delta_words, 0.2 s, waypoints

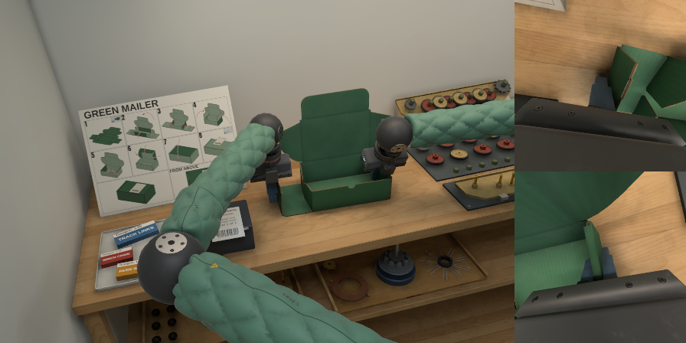R 267 758 1095, -7 88 47, 99 0 14, 9. L -30 758 1026, 1 100 0, 99 -1 13, 0. Base. Camera 777, -5 55 84, 100 10 0

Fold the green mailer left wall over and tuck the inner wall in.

R left 1 down 7 away 1 tipaway 2 close 4 L right 2 down 7 tipaway 0 B500500500
